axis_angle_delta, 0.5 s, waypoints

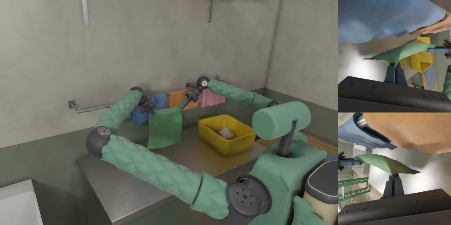R 847 -182 321, 26 60 -76, 33 -79 -51, 3. L 873 32 322, 11 -65 -75, -52 -68 51, 4. Base. Camera -270 881 948, 70 -59 -40, -64 -77 3

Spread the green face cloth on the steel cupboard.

right position: 0.1 0.2 0.0; rotation: 0.50 0.60 -0.62 0.1; gripper: 0.0
left position: 0.1 0.3 0.0; rotation: -0.62 0.55 0.55 0.2; gripper: 0.0
base: 0.0 0.0 0.0
